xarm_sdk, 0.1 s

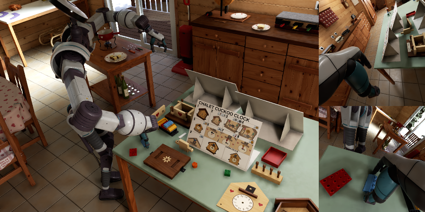R 379 -363 20, -1 0 -100, -32 95 0, 50, tips 21 10 153, 21 106 155, 9 55 93. L 578 300 352, 0 -1 -100, -97 26 0, 46, tips 21 -12 153, 21 -104 154, 8 -54 93. Base. Camera 446 -1797 1295, 3 82 -58, 99 -10 -9
right.set_servo_cartesian([379.3, -363.4, 20.2, -179.9, -0.5, -161.5])
right.set_gripper_position(356)
right.move_thumb(21.1, 10.1, 153.4)
right.move_index(20.9, 106.0, 154.6)
right.move_middle(8.9, 54.6, 92.6)
left.set_servo_cartesian([578.2, 300.5, 351.6, -179.8, -0.4, -104.9])
left.set_gripper_position(331)
left.move_thumb(20.9, -12.4, 153.2)
left.move_index(21.2, -103.8, 154.4)
left.move_middle(8.4, -54.3, 93.0)
base.move(0.0, 0.0, 0.0)

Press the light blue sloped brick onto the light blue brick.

right.set_servo_cartesian([379.6, -363.5, 20.1, -179.9, -0.5, -161.5])
right.set_gripper_position(310)
right.move_thumb(21.1, 15.0, 153.4)
right.move_index(20.9, 101.0, 154.6)
right.move_middle(8.9, 54.6, 92.7)
left.set_servo_cartesian([578.5, 300.4, 351.4, -179.9, -0.4, -104.9])
left.move_thumb(20.9, -12.6, 153.2)
left.move_index(21.2, -103.6, 154.4)
left.move_middle(8.4, -54.3, 93.1)
base.move(0.1, 0.0, 0.0)
